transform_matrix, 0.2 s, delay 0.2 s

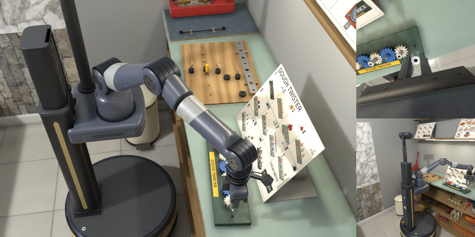R 427 -530 119, 0 0 -100, -10 -100 0, 21. Base. Camera 192 -1176 1162, 7 70 -71, 99 -12 -2
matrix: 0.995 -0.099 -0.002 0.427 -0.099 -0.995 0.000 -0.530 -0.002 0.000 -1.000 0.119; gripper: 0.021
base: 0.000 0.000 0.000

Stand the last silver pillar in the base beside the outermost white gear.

matrix: 0.995 -0.099 -0.001 0.429 -0.099 -0.995 -0.001 -0.528 -0.001 0.001 -1.000 0.117; gripper: 0.016
